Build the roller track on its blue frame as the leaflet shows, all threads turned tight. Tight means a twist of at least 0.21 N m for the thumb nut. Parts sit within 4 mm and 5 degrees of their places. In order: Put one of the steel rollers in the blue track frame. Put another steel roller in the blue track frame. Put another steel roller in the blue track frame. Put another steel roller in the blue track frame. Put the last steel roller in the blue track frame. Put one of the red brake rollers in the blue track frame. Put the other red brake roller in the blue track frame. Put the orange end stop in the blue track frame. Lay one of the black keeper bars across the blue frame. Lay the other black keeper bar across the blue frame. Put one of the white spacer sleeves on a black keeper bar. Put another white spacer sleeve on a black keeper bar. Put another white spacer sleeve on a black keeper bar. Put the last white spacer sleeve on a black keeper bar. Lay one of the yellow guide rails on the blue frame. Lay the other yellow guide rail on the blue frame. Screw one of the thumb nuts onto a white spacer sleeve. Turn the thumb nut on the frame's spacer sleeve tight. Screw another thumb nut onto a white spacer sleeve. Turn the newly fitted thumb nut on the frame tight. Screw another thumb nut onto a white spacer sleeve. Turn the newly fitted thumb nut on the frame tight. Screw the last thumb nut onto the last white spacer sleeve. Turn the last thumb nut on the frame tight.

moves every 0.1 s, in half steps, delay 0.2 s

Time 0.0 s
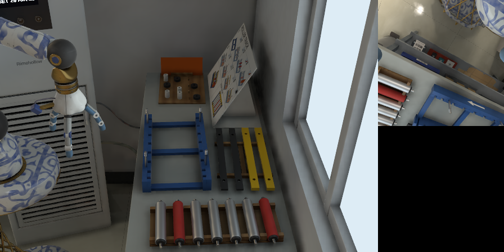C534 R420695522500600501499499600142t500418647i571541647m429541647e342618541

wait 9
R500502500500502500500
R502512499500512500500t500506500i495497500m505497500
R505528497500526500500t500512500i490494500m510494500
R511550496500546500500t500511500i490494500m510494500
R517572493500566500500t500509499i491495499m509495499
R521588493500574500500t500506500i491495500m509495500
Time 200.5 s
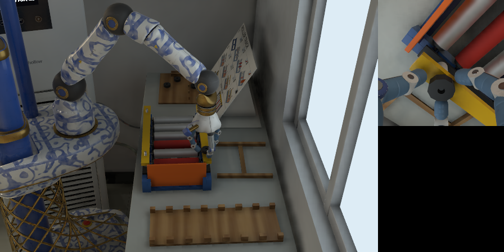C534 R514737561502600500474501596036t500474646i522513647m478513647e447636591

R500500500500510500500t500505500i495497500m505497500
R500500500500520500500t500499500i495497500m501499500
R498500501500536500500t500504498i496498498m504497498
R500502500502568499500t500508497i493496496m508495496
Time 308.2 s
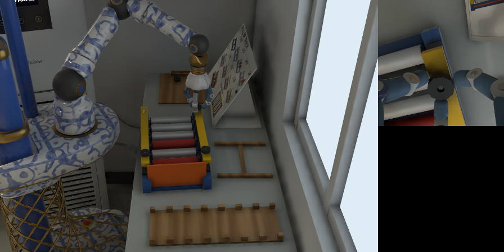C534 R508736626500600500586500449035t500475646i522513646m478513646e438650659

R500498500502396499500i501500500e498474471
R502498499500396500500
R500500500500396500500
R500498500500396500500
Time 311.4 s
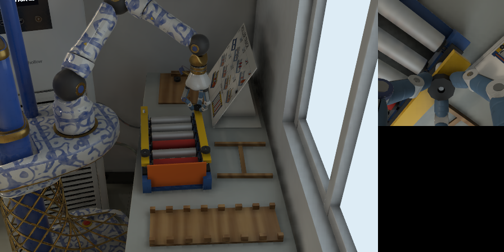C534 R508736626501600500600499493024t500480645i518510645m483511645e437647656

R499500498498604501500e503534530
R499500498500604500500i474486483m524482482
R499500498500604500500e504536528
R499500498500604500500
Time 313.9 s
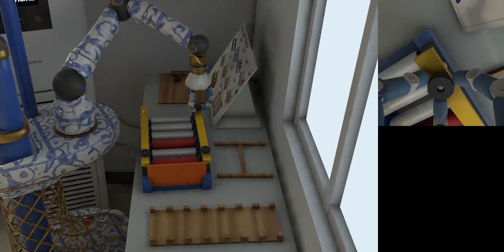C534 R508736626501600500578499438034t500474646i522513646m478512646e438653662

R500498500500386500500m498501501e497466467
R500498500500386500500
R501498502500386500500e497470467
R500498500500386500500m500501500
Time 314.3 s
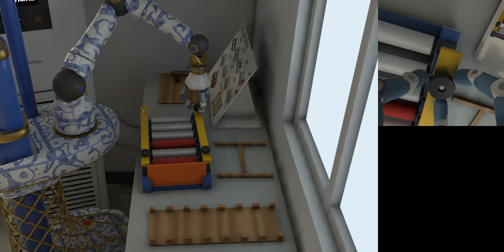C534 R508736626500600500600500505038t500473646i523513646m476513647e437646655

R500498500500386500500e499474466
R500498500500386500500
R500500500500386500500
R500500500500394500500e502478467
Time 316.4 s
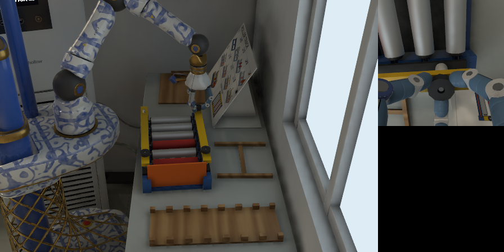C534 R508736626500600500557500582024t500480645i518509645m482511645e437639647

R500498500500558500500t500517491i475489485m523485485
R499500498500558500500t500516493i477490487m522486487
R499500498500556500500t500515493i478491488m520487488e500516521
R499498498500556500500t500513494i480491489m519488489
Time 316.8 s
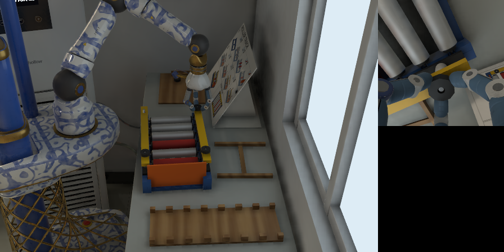C534 R508736626500600500586500551024t500480645i518510645m482510645e437642651

R501500497500558500500t500515492i477489486m522486486
R501500497500558500500t500518491i474488484m525484484
R499500498500558500500t500515492i476490486m522486486e500518521
R499500498500558500500t500518491i474488484m524484484
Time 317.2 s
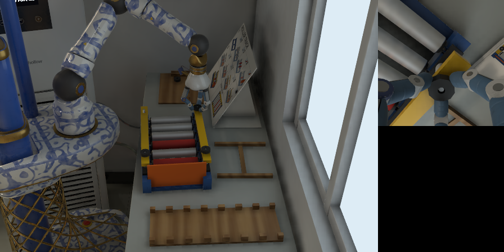C534 R508736626500600500599500513024t500481645i518510645m482511645e437645655

R499500498498558501500t500520489i471487481m527483481
R501500497498558501500
R500500496500558500500e502520520
R498500497500556500500
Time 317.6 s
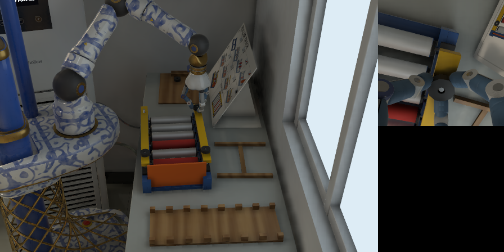C534 R508736627500600500596500471024t500481645i517510645m482510645e437649659

R498500497498556501500
R498500497498558501500
R498500497500558500500
R498500497500558500500e503522514
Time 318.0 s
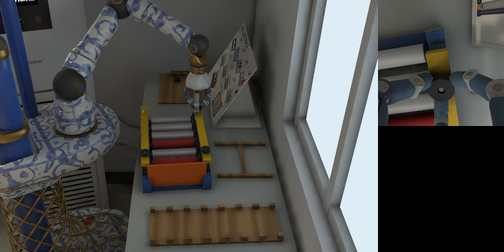C534 R508736627500600500576500435024t500481645i518510645m483510645e438653662

R498500497500558500500
R498500497498558501500i471488482m526483482
R497500495498558501500
R497500495500558500500e505520513
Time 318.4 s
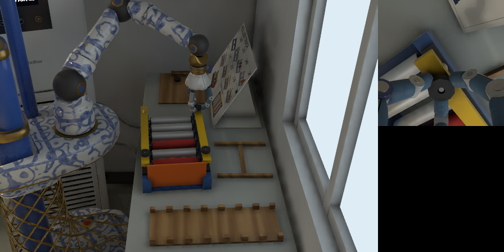C534 R508736627501600500542500409024t500481645i518509645m483510645e438657665

R497500495500558500500
R498500497498558501500i470489482
R496500498499558503500
R497500495501554502500e505520509
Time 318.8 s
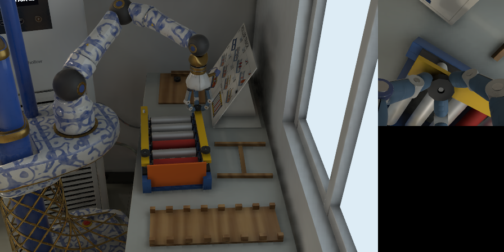C534 R509736627501600500502500400024t500480645i518509645m483510645e439661667

R497500495500534500500
R496500498
hold
Ri470491482
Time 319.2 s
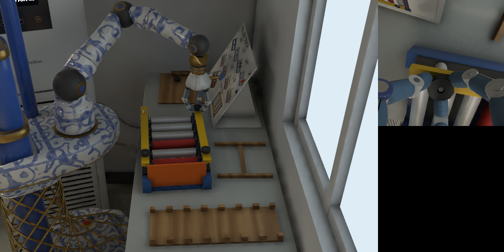C534 R509736627501600500477500403024t500480645i518509645m483510645e439663669

R496500498498502501500
R498500497498514501500
R499500498501526502500
R499500498501534502500
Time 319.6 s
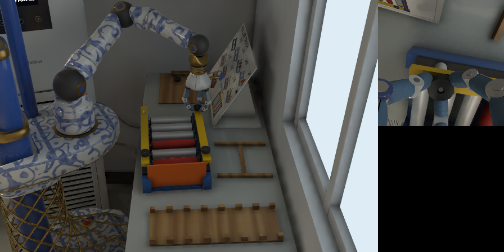C534 R509736627501600499473500404024t500480645i518509645m483510645e439664669

R498500497500538500500
R496500498498538501500
R498500497500540500500e502516508
R499500498500540500500
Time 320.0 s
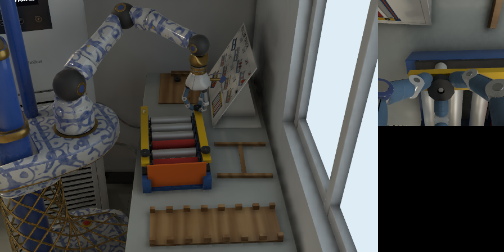C534 R509736627500600500447500415024t500481645i518509645m483511645e440665670

R499500498500540500500i469493482m525481482
R499500498499540503500
R498500497498538501500
R498500497500528500500
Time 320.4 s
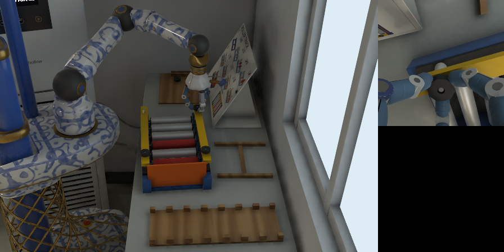C534 R509736627500600500428500431024t500481645i518508645m484512645e440668671

R500500500500498500500i468495482m524479482
hold
Ri467496481m524478481
hold
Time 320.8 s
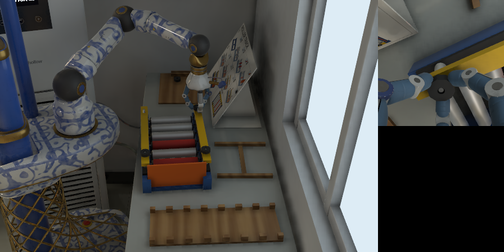C534 R509736627500600500424500435024t500481645i518508645m483512645e440668671

hold
Rt500517491i470492483m523483484
Rt500508496i487496494m510490494
Rt500499500i500500501m500500501
Ri501501500m499500500
Rt500499500m499501500
Rt500499499i501502499m498501499
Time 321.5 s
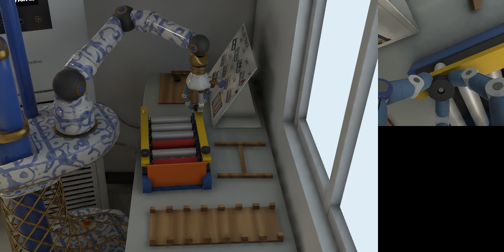C534 R509736627500600500424500435027t500479645i520508646m482513646e440668671

Rt500497500i502503500m497501500
Rt500496500i503503500m497501500
Rt500498500i502502500
Rt500497501i502502501m497501501
R500498500i502503501m497500501
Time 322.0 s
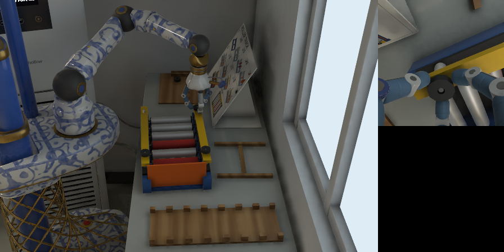C534 R509736627500600500424500435035t500475645i523511645m479515646e440668671

R500486500t500497502
R500470500m498500500
R497458511500484500500t500498501
R494454529500462500500t500499500e477474500
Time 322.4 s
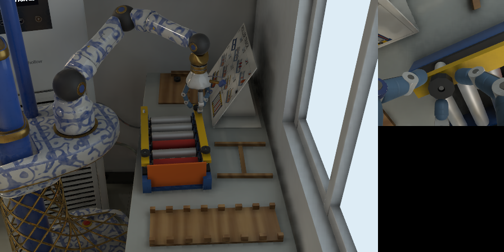C534 R509732627500600499424500434040t500472647i525514646m476515647e440667670

R490460547500440500500e466476505
R488474560500428500500e461476508
R486486561500422500500e462476506
R487492558503422501500e465476504
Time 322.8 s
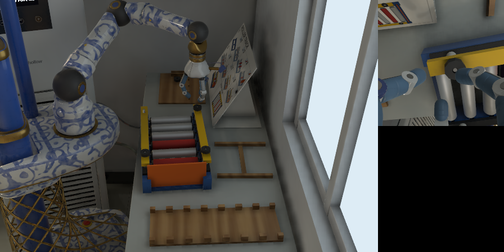C534 R507726635501600499454500411041t500471647i525514646m475515647e433662671

R488498560503422501500e467480503
R487500565500422500500e467482503
R483506574500422500500e465486504
R482512582502422499500e466488505
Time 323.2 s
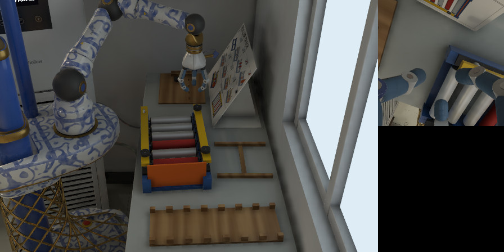C534 R504725648501600499509499400041t500471647i525514646m475515647e426657672

R484514573503422501500e474490503
R487512558503422501500e483488498
R490510547502422499500e488488495
R489512545500422500500e488488495
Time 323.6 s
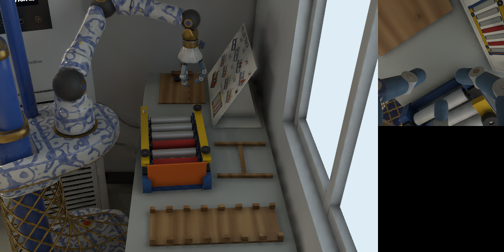C534 R501728663500600500561500421041t500471647i525514646m475515647e420655673

R488512548500422500500e491490496
R490514552502422499500e494492497
R490514554502422499500e496494498
R488516555503422501500e496496498
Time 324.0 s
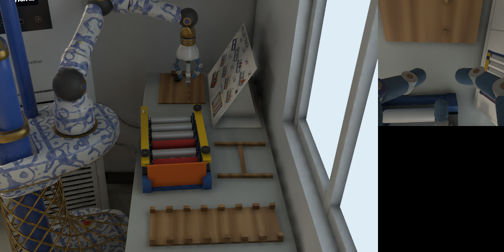C534 R499731675501600500596499473041t500471647i525514646m475515647e418653672

R488516555501422502500
R487518558500422500500
R487516558502422499500
R487516558502422499500e502506503
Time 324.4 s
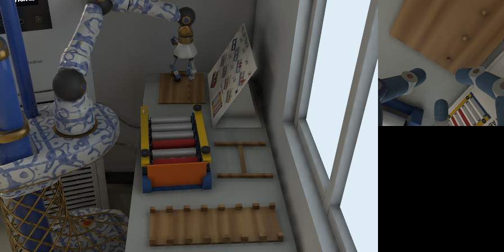C534 R496734685500600500597500523041t500471647i525514646m475515647e418653672

R487518558502424499500e504510507
R486518561501422502500e507512508
R488516560501422502500e510512506
R489518557502422499500e510512506
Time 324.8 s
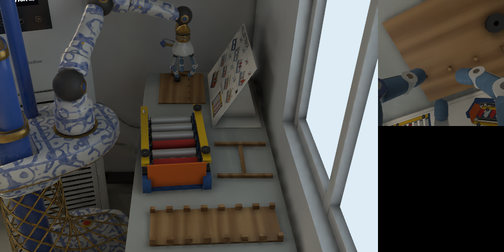C534 R493738699500600500565500576041t500471647i525514646m475515647e419655673

R487518558502422499500e510514506
R487518558502422499500e511516507
R488518555503422501500e513518506
R489516550503422501500
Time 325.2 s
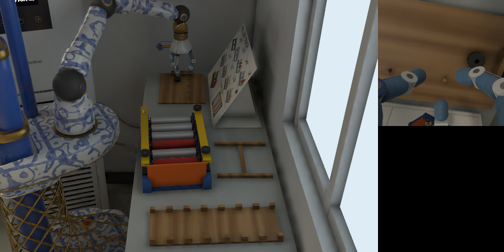C534 R491742710500600500520500598041t500471647i525514646m475515647e421658674

R491516544502432499500
R492520542502446499500
R493522532500466500500
R496526516
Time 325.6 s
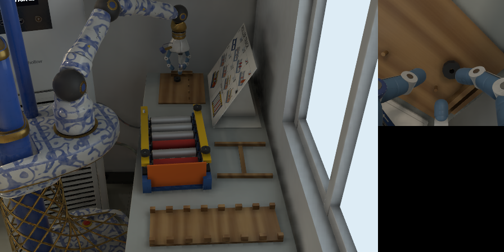C534 R489746721500600500468500595041t500471647i525514646m475515647e424662676

R497518506
R498508501502500499500
hold
hold
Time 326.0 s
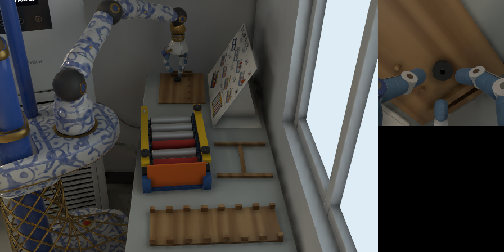C534 R488750722500600500465500594041t500471647i525514646m475515647e425664677

R498512501
R498526501
R497536499
R497538499
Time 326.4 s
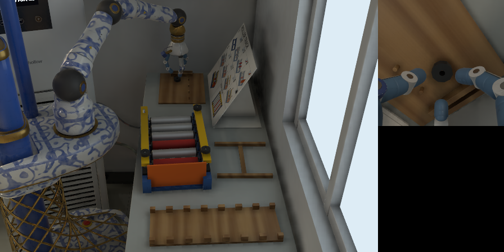C534 R488752722500600500465500594041t500471647i525514646m475515647e425665677

R498534501
R500526500e500516509
R500514500
hold
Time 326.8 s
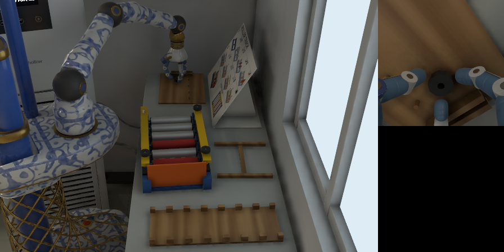C534 R488760722500600500465500594041t500471647i525514646m475515647e425668679

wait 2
Rt500505500i496498500m504497500
Rm508495500
Rt500505500i496498500m504497500
Rt500505500i496498500m504497500
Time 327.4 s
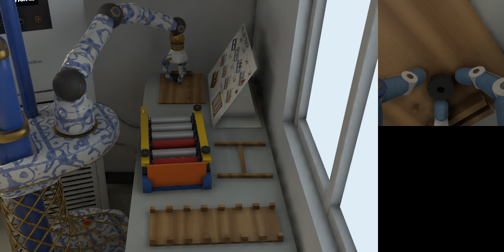C534 R488760723500600500465500594034t500475647i522512646m478513647e425669679

Rt500505500i496498500m503498500
Rt500501500i496498500
Rt500503498i496498498m504498498
Rt500505497i494496496m507496496
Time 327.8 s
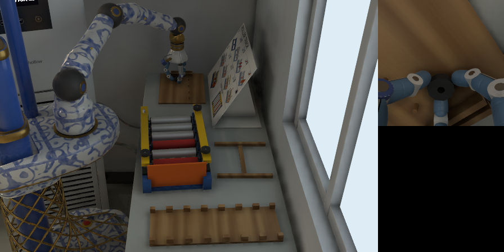C534 R488760723500600500465500594028t500478647i520511647m481511647e425669679

R501490497i494496497
R501472497
R494458478500502500500
R483452443
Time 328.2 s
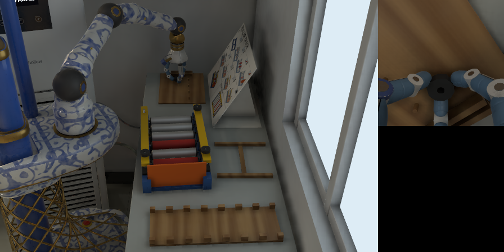C534 R488757722500600500465500594027t500479646i519511646m482510646e425667678

R474450411500504500500
R470452400498506501500e457420458
R468456396498506501500e458426455
R468458396498504501500e463430447
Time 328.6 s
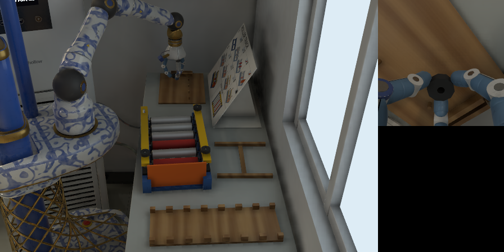C534 R484747707500600501468499595027t500479646i519511646m482510646e418652671

R470458395498504501500e466432441
R470460395497506502500e470438436
R469462393497506502500e470442432
R470464391498506501500e472444426
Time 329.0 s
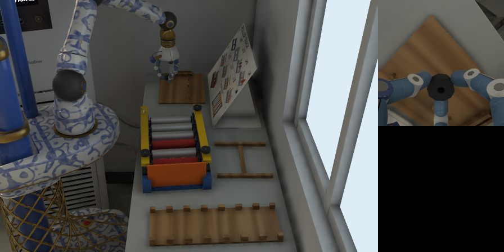C534 R477739685500600501472499596027t500479646i519511646m482510646e410637659

R471466392498504501500
R471468392497504499500
R470472391496506500500
R469474389497506502500
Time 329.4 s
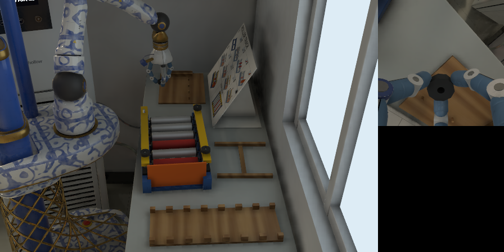C534 R471733666500600501475499597027t500479646i519511646m482510646e405625641

R471476397498506501500
R473482409498504501500
R478486421
R482486420497504499500
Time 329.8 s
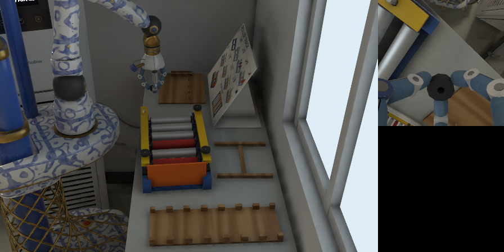C534 R464728642499600501479499598027t500479646i519511646m482510646e406618609

R481482414496506498500
R480488424496506498500
R486496448
R493502472
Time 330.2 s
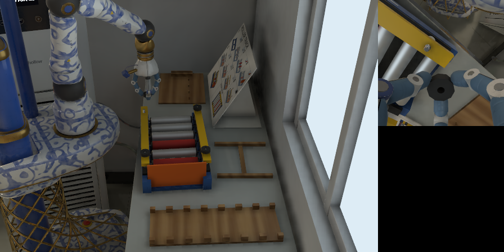C534 R459725626500600501482499598027t500479646i519511646m482510646e405622580

R499502489498500501500
hold
hold
hold
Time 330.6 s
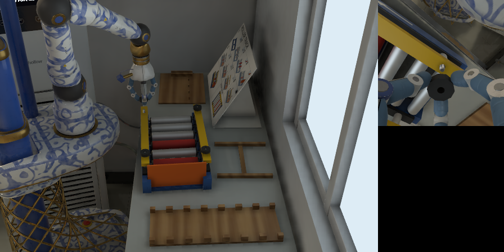C534 R458726622500600500482500598027t500479646i519511646m482510646e403623577

R498512501499500503500
R498526501500500504500i493497497m505496498
R499532503500500504500
R499528503500500504500
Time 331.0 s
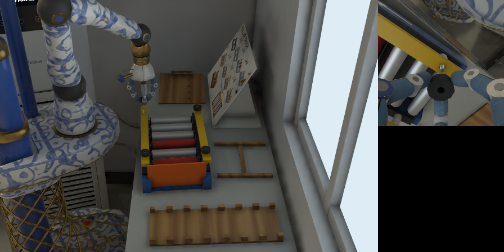C534 R458727622498600500482500598027t500479646i519511646m482510646e405622580

R501522502
R500518500
R500516500
R500514500e507500505
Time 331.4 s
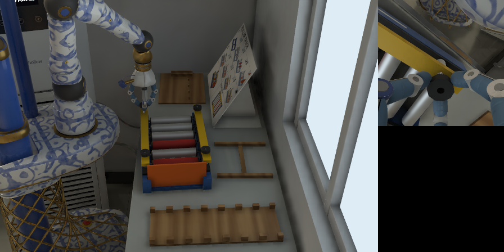C534 R458733623496600500482500598027t500479646i519511646m482510646e408621585

R500508500i495496498e506502499
Re501500497
hold
hold
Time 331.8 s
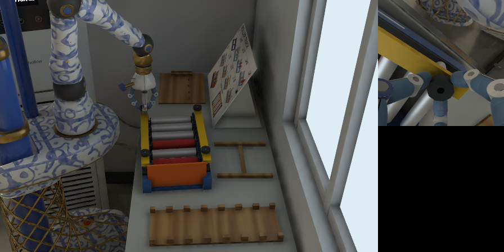C534 R458735622496600500482500598027t500479646i519511646m482510646e409621586

R500506500t500507498i491494496m509495496
R500510500500504500500t500508497m510494495
R500508500500518500500
R500502500500536500500i491494495
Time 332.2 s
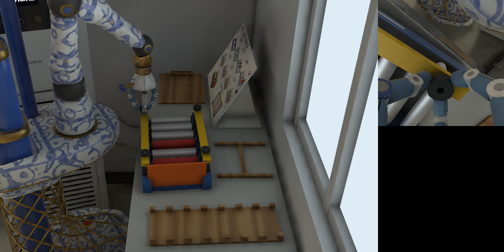C534 R458737622496600500485500599026t500479646i519510646m482510646e409621588

R499502498498568501500i490495495
R499502498496596500500m509494496
R498502501496612500500
R498502501496614500500
